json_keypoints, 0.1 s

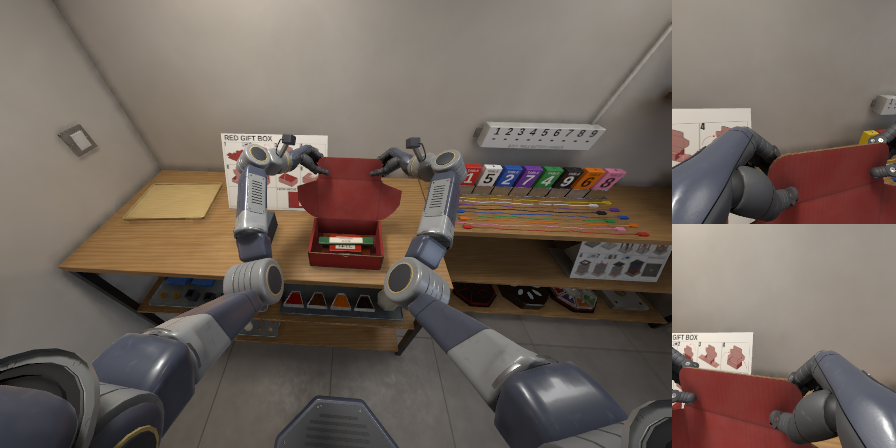R 740 -71 1076, 15 74 -66, 98 -1 21, 2, tips 15 36 125, 21 54 126, 4 51 125, -12 50 122, -28 53 109. L 740 83 1075, 14 -75 -65, -98 1 -21, 2, tips 15 -36 125, 21 -55 126, 4 -51 126, -13 -52 122, -28 -54 110. Base. Head 4 46. Camera 117 6 1474, 69 5 -72, 7 -100 0
{"right": {"points": [722.3, -159.4, 1154.9, 729.3, -70.6, 1073.7, 750.4, -70.8, 1078.2], "thumb": [15.1, 36.3, 125.0], "index": [20.8, 54.4, 126.4], "middle": [4.4, 51.4, 125.4], "ring": [-12.3, 50.5, 121.6], "little": [-27.6, 52.7, 109.2]}, "left": {"points": [723.8, 172.2, 1153.4, 729.0, 82.7, 1072.9, 751.0, 82.5, 1077.6], "thumb": [14.9, -35.9, 124.9], "index": [21.3, -55.3, 125.6], "middle": [4.0, -51.4, 125.5], "ring": [-12.7, -51.9, 121.7], "little": [-27.8, -53.7, 109.7]}, "base": [0.0, 0.0, 0.000], "head": [0.069, 0.803]}

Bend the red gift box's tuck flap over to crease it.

{"right": {"points": [692.4, -159.9, 1153.0, 714.7, -70.8, 1075.1, 733.2, -71.0, 1082.7], "thumb": [16.1, 51.3, 119.0], "index": [19.9, 45.4, 122.3], "middle": [4.4, 49.4, 123.4], "ring": [-12.3, 47.7, 121.6], "little": [-27.5, 49.9, 109.1]}, "left": {"points": [694.9, 171.8, 1152.3, 715.8, 82.6, 1074.2, 734.3, 82.4, 1081.9], "thumb": [14.9, -39.9, 123.9], "index": [21.3, -54.2, 124.6], "middle": [4.0, -50.9, 125.4], "ring": [-12.7, -47.9, 121.7], "little": [-27.8, -50.7, 109.7]}, "head": [0.068, 0.803]}
